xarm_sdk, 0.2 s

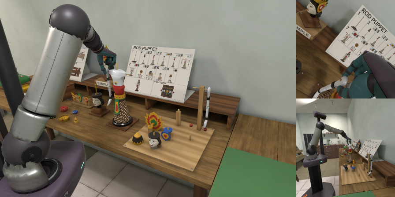R 130 578 289, 2 3 -100, 41 91 3, 9, tips 16 29 124, 16 63 126, 7 45 63, -10 43 56, -22 42 51. Base. Camera 446 -421 592, -10 90 -42, 99 9 -4
arm.set_servo_cartesian([129.9, 577.9, 289.0, 178.2, 0.3, 155.5])
arm.set_gripper_position(83)
arm.move_thumb(15.5, 29.2, 124.1)
arm.move_index(15.6, 62.5, 125.6)
arm.move_middle(6.5, 44.6, 63.1)
arm.move_ring(-10.2, 43.4, 55.7)
arm.move_little(-22.1, 42.0, 50.8)
base.move(0.0, 0.0, 0.0)

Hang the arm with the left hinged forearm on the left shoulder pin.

arm.set_servo_cartesian([135.8, 575.4, 289.4, 178.2, 0.2, 155.5])
arm.set_gripper_position(0)
arm.move_thumb(17.0, 46.9, 118.3)
arm.move_index(17.8, 44.6, 119.6)
arm.move_middle(6.5, 44.7, 63.0)
arm.move_ring(-10.3, 43.6, 55.5)
arm.move_little(-21.7, 42.0, 50.7)
